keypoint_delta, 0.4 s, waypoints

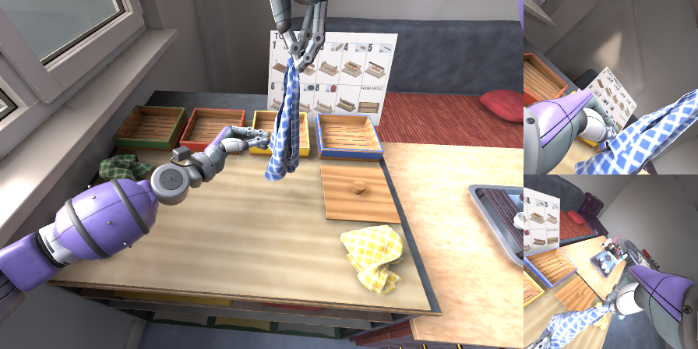R 56 162 379, 8 98 -21, 100 -7 5, 0, tips 13 51 123, 22 50 126, 3 52 128, -13 47 122. L 5 345 395, 99 5 12, 12 0 -99, 0, tips 14 -48 123, 21 -53 126, 4 -49 125, -13 -51 122. Base. Head 0 50. Camera 540, 0 77 64, 100 0 0

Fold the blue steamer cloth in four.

R500500500500500500500500500t508536477i495473486m503482490 L478492472504500510482499562t500522501i500485499m500480501r500482499 B500500500 E500500
